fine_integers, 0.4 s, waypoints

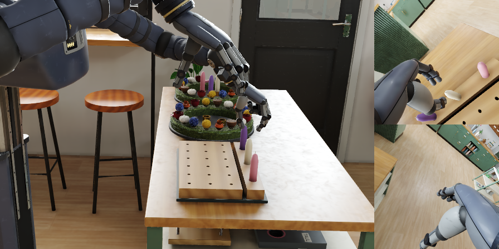R 501 -268 410, 0 0 -100, 100 0 0, 96, tips 15 -12 123, 21 106 124, 4 106 125, -13 107 122, -28 104 102. L 572 213 163, 0 0 -100, -100 -3 0, 33, tips 15 -22 124, 24 -71 126, 6 -71 125, -10 -40 66, -21 -39 60. Base. Camera 603 -1109 640, -15 93 -34, 98 18 3
50093,-26849,40981,-22212,-22210,10,9600,1496,-1206,12306,2111,10566,12423,396,10634,12532,-1253,10670,12162,-2814,10436,10223,57243,21347,16281,22535,-21862,-73,3337,1511,-2245,12405,2372,-7059,12562,646,-7105,12508,-990,-4026,6632,-2145,-3896,5991,0,0,0

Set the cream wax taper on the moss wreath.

50034,-26783,41048,-22219,-22220,3,9600,1492,-1200,12307,2112,10562,12425,393,10631,12533,-1256,10666,12164,-2816,10434,10224,57212,21403,10657,22514,-21859,28,3339,1523,-2274,12441,2369,-7021,12514,646,-7085,12516,-996,-4056,6636,-2118,-3934,5983,-6,2,-2
